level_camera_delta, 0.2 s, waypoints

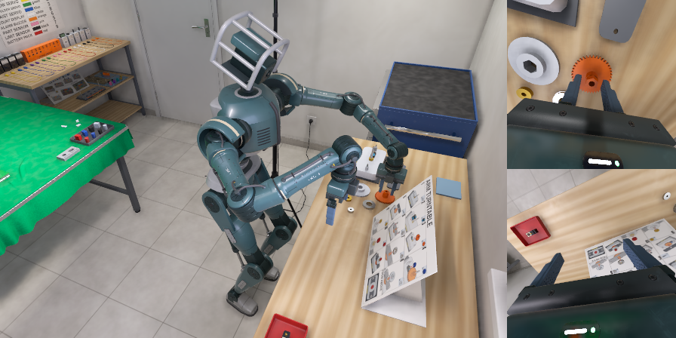R 225 720 728, 0 100 0, 51 0 86, 110. L 540 997 1103, 0 100 1, 88 0 -47, 35. Base. Camera 1037, -2 61 79, 100 3 0

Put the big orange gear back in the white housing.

R500500500 L499500500500500500465 B500500501
